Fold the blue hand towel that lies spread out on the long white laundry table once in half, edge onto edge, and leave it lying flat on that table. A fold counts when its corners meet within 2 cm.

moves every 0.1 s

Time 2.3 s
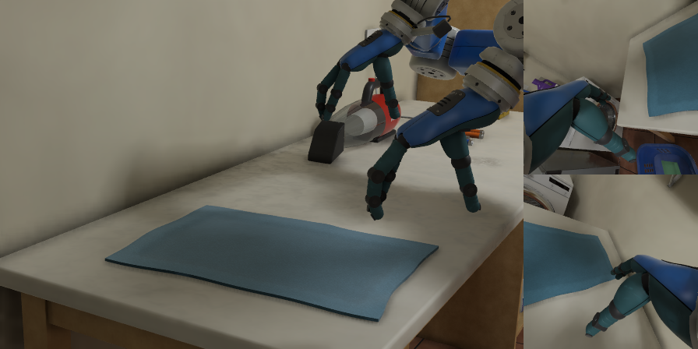C515 R543561581500600500401500485096t515488623i521606624m504606625e591544659 L550567474500600500599500515096t515512623i521394624m504394625e622552417

R501499500 L501499500
B500501495
B498504481
B497508464
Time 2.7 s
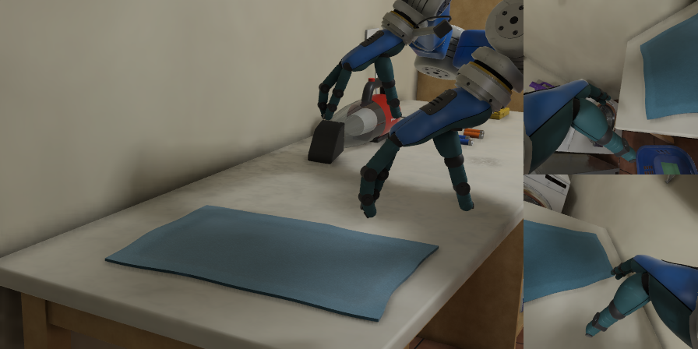C515 R545561585501600500401500489096t515488623i521606624m504606625e594544661 L547567477500600500599500511096t515512623i521394624m504394625e620552418

B496511449
B496513440
B495514434
B495513436
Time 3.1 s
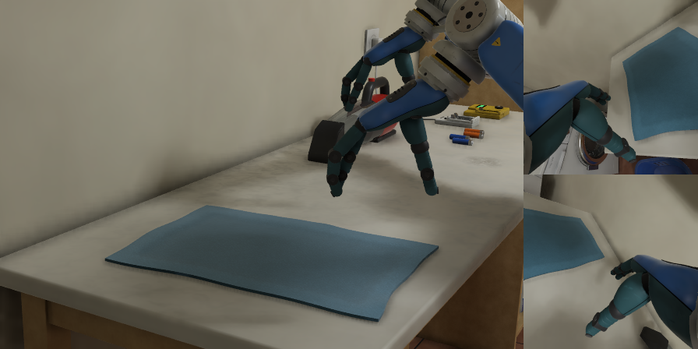C515 R557561602500600500400500507096t515488623i521606624m504606625e617544667 L540567495500600500600500493096t515512623i521394624m504394625e601552424

B496511444
B497509456
B498506474
hold
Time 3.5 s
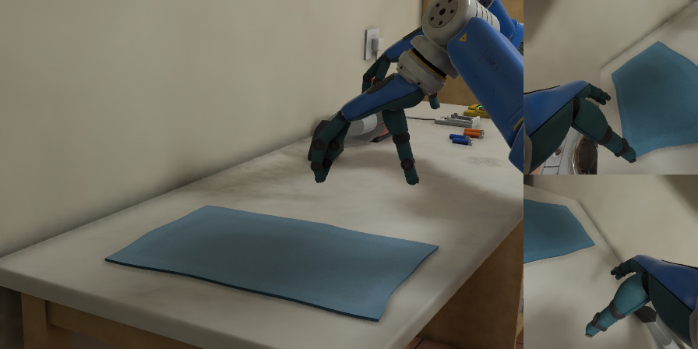C515 R565561610500600500402500517096t515488623i521606624m504606625e635544669 L537567507500600500598500482096t515512623i521394624m504394625e588552430

hold
hold
hold
hold
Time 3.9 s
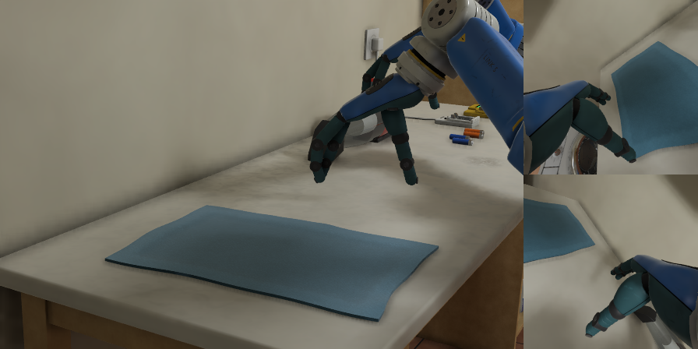C515 R565561610500600500402500517096t515488623i521606624m504606625e635544669 L537567507500600500598500483096t515512623i521394624m504394625e587552430

hold
hold
R497499496500501500500t500509501i500491501m500491500 L497499500500501500500t500491501i500509501m500509500
R491500491500502500500t500512501i500488501m500488500 L492500502t500489501i500512501m500512500
R483502483500503500500t500513501i500487501m500488500 L484501503500503500500t500487501i500513501m500512500
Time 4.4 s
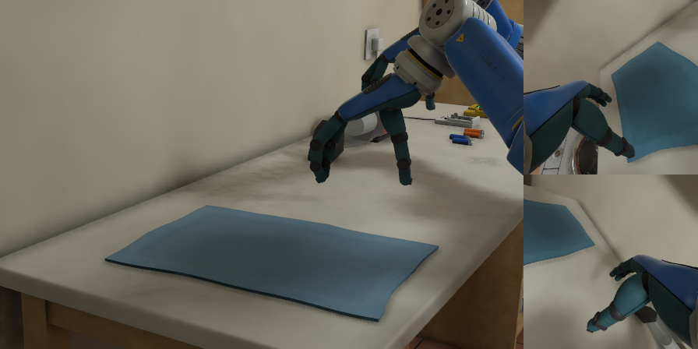C515 R564561609500600500402500519087t515496624i521597626m504599625e632544668 L536567507500600500598500482088t515505624i521403626m504401625e587552431

R476506476500504500500t500512500i500489500m500488500 L477504504500504500500t500488500i500511500m500512500
R470510470500506500500t500512500i500489500m500488500 L471507505500505501500t500488500i500511500m500512500
R467513467500507501500t500511500i500490500m500488500 L469510506500506501500t500489500i500510500m500512500
R466516466501507501500t500510500i500495500m500497500 L468512506501507501500t500490500i500505500m500503500
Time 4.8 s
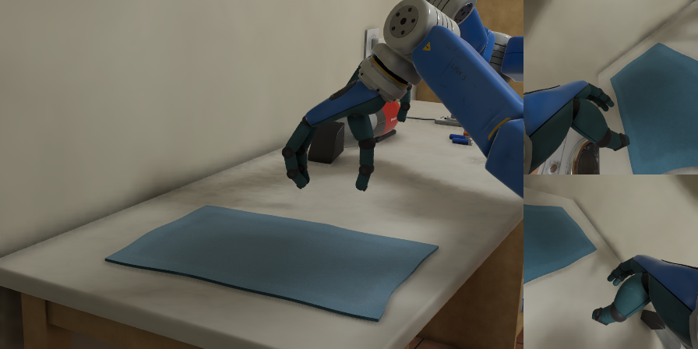C515 R552565598501600500404501526059t515510624i521583626m504584625e616548658 L524570509500600499597500475059t515491624i521417626m504416625e584554434

R467518467501506501500t500503500i500497500m500496500 L468513506501507501500t500497500i500503500m500504500
R467520468500506501500t501510499i500493499m500496499 L469515506500506501500t500490499i500508499m500504499
R468522469500507501500t501522496i500484497m500490498 L471517506500506501500t501478496i500516497m500510498
R470525470500507501500t500498500i500501500m500499500 L472520507500507501500t500502500i500499500m500501500
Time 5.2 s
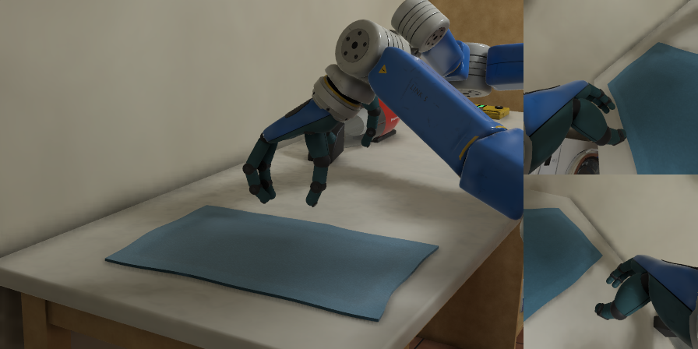C515 R538574584500600500406500535039t516522624i521574625m504578624e602552644 L511577511500600500594500466039t516478624i521426625m504422624e581557440

R471528471500507501500 L472523506500507501500
R473531473500507501500m500504501 L474526506500507501500m500496501
R475534476500506501500 L477529505501506501500
R481535481 L482531504501505501500m500499500
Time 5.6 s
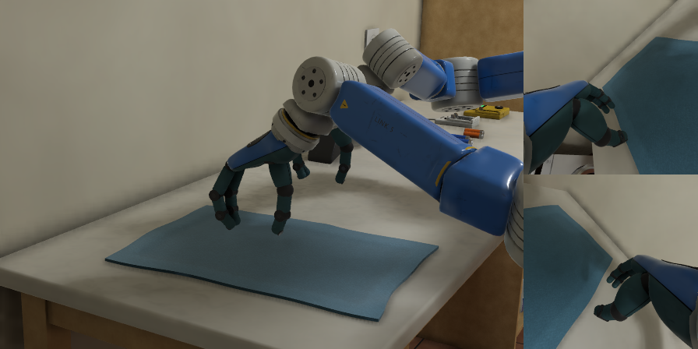C515 R526587573500600501410500544051t515514624i521580625m504580625e594557630 L500588513499600500590501457051t515486624i521420625m504420625e579561445

R487533487500501501500e496512485 L488530503
R494526494e499509492 L495524503
R498517498 L499516501
R501507500499500501500 L501506501500500500500
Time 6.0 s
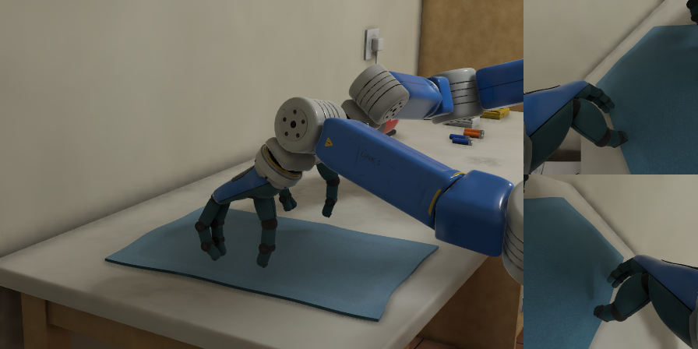C515 R522599569500600501411499545051t515514624i521580625m504580625e593561626 L496599514499600501589501455052t515487624i521420625m504420625e579566448

hold
L501498501
hold
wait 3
R502498502 L502496501
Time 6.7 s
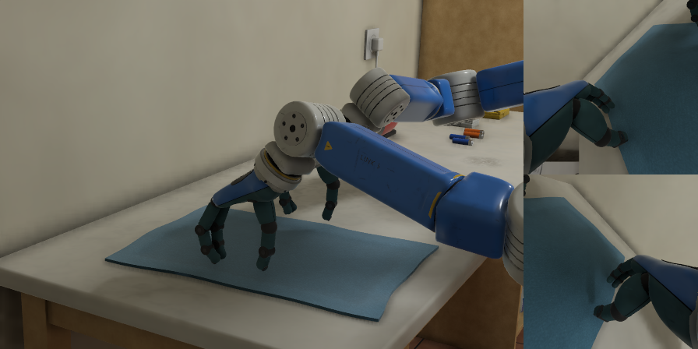C515 R522599569499600501411499545051t515514624i521580625m504580625e594562626 L496599514499600501589501455052t515487624i521420625m504420625e579566448

R502497502
hold
hold
hold
R502501501 L502500501
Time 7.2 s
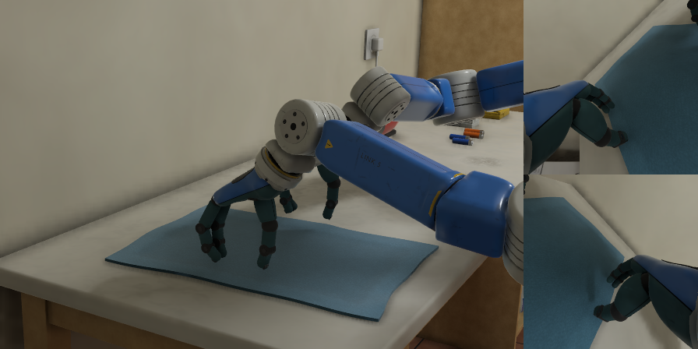C515 R523599569499600501411499545051t515514624i521580625m504580625e594561626 L496599514499600501589501455052t515487624i521420625m504420625e579566448

R502506501 L502506501
R502512501 L502512502499500501500
R502514500 L502514501
R501513500 L502513501
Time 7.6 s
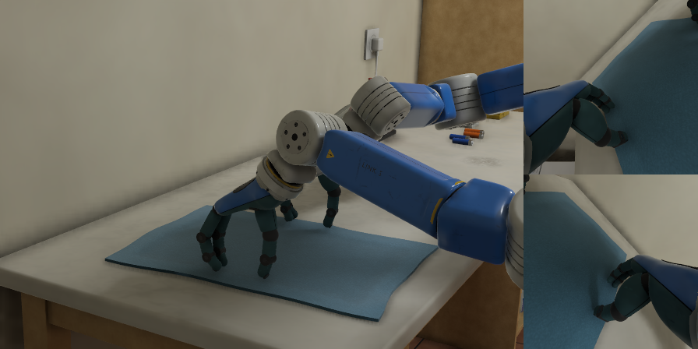C515 R523603569499600501411499545051t515514624i521580625m504580625e595564626 L496603514499600500589501455052t515487624i521420625m504420625e580568448

R501508500 L501509500
R501505500 L501505500
Rm500501500 L501506501
hold
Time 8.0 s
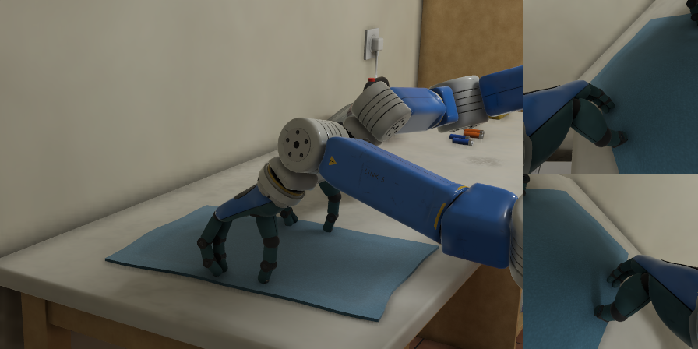C515 R523605569499600500411498545052t515514624i521581625m504580625e595565626 L496605514498600500589502455052t515486624i521419625m504420625e580568448

hold
Rt500502500i500498500m500498500 L500505500t501498500i500502500m500502500
Rt500505500i500495500m500496500 Lt500495500i500505500m500505500
hold
R500504501i500495500m500496500 Li500505500m500505500
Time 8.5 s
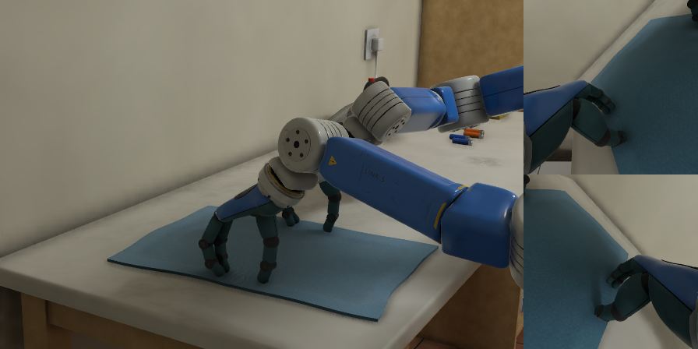C515 R523605569499600500411499545047t515515624i521577626m504577625e595565626 L497605514498600500589502455047t514485624i521423625m504423625e580568448

Ri500495500m500496500 Lt501495500i500505500m500505500
Rt500505500i500495500m500496500 Li500505500
Rt501500500i500495500m500496500 Lt501500500i500505500m500505500
Ri500494500m500496500 Li500506500m500505500
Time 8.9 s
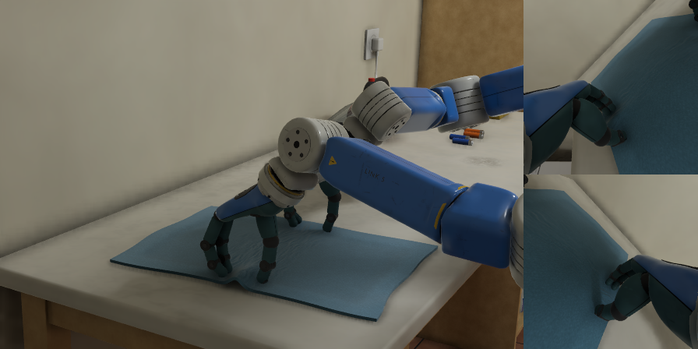C515 R523605569499600500411499545042t515515624i521573626m504573625e595565626 L497605514498600500589502455042t515485624i521427626m504428625e580568448

Ri500494500m500496501 Li500506500
Ri500494499m500496500 Li500506500m500505500
Rt500501500i500494499m500495500 Li500506500m500505500
Ri500494500m500495500 L501504500500500499500i500507499
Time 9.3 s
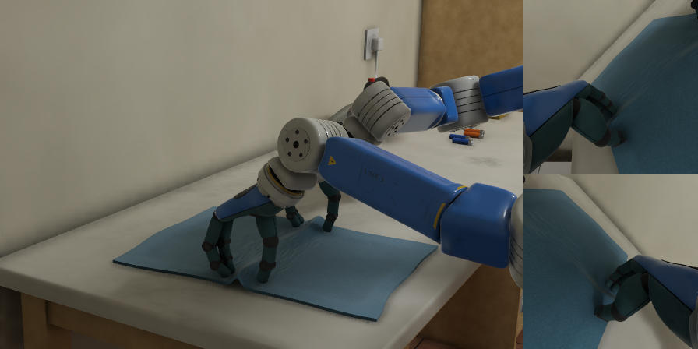C515 R523605569499600500411499545037t515514624i521567625m504567625e595565626 L496605515498600500589502455037t515486624i521433626m504434625e580568448

Rm500496500 L501505500i500507499m500505500
Ri500496500m500496500 Li500506500m500505500
Ri500494500m500495500 Li500505500m500504500
Ri500494500 Li500505500m500505500
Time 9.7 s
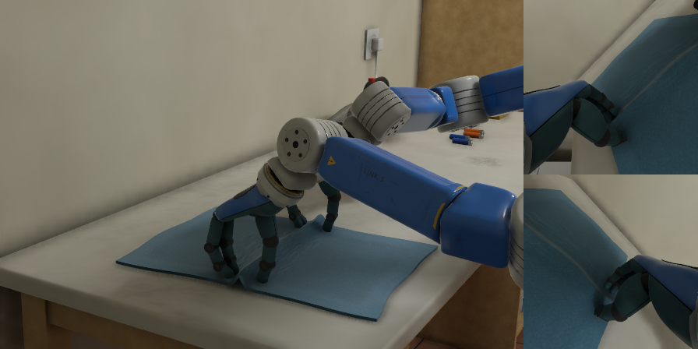C515 R523605569499600500411499545033t515514624i521563626m504563625e595565626 L496605515498600500589502455032t515485624i521438626m504439625e580568449

Ri500494500m500496500 Li500506499m500505500
Ri500493499m500495500 Li500506500
Ri500493499 Li500505500m500505500
Ri500493499m500496500 Li500505500m500504500
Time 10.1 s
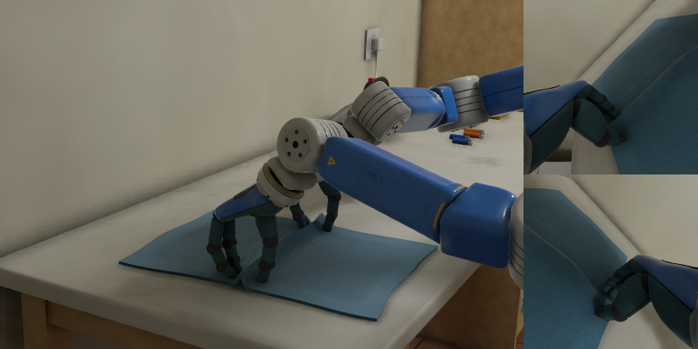C515 R523605569499600500411499545026t515514624i521555625m504557625e595565626 L496605515498600500589502455026t515485624i521445626m504445625e580568449

Ri500495500m500496500 Li500507499m500505500
Ri500495499m500496500 Li500506499m500505500
Ri500495499m500496500 Li500506499m500505500
Ri500495499m500496500 Lm500505500
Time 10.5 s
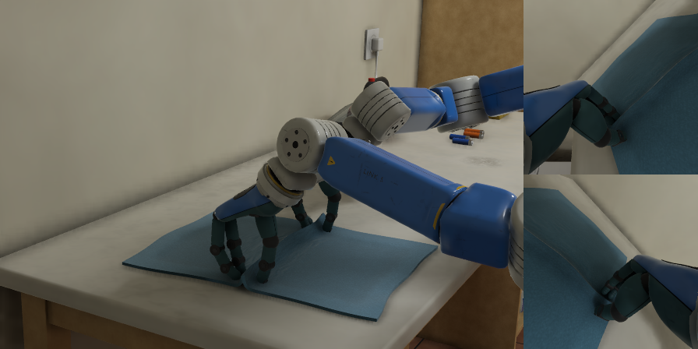C515 R523605569499600500411499545021t515515624i521550625m504552625e595565626 L496605514498600500589501455019t515485624i521451625m504451625e580568449

Rm500496500 Lt501485499i500505498m500502499
Rm500496500 Lt503469493i498515493m500507496
Rt500508500m500501500 Lt504456485i497522487m501511493
R501505501t502525496i498489495m500496498 Lt505461484i497522487m501512494
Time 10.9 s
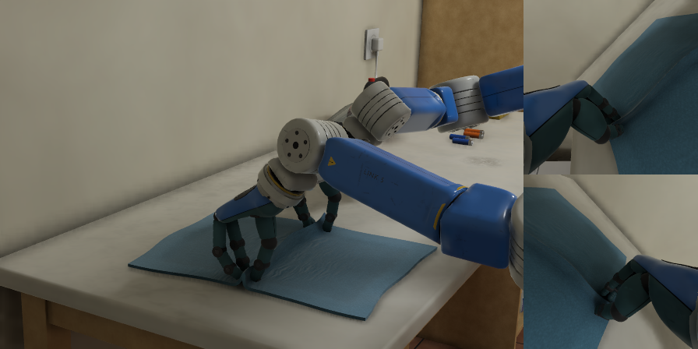C515 R523605569499600500411499545016t515517624i521547624m504548624e595565626 L497605514499600500589501455002t515473623i521456623m504456623e580568449

Rt503540489i497480489m501491495 Lt504463484
Rt505543483i497476485m501487493 Lt505462484i496522486m501511494
R499504502 Lt505461483
Rt504538483m499490495 L500504500t505460482
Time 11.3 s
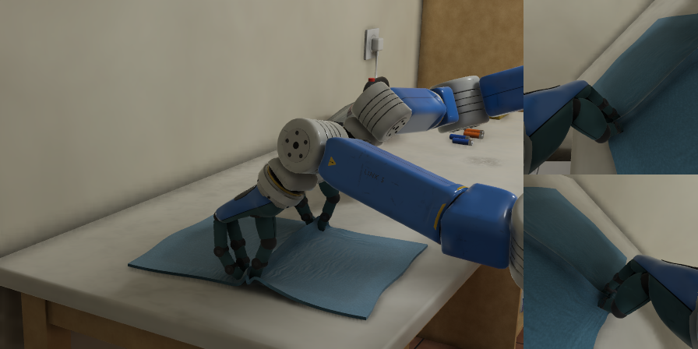C515 R523605569499600500411499545000t516528623i521543623m505543622e595565626 L497605514499600500589501455001t515471623i521456624m505456624e580568448

Rt504539483 Lm501511493
Ri497479487
Rt504540482
hold
R499501501i497478486 L499503501
R499495501 L499496501
